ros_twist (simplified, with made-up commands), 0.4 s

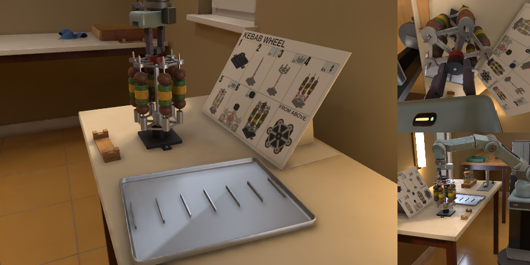R 493 -481 251, 0 0 -100, 52 -86 0, 30. Base. Camera -280 -243 390, 83 -37 -42, -41 -91 1

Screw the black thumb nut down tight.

twist: {linear: {x: -0.031, y: 0.000, z: -0.003}, angular: {x: 0.03, y: -0.01, z: -2.13}}
gripper: {position: 0.001}
cmd_vel: {linear: {x: 0.000, y: 0.000}, angular: {z: 0.000}}
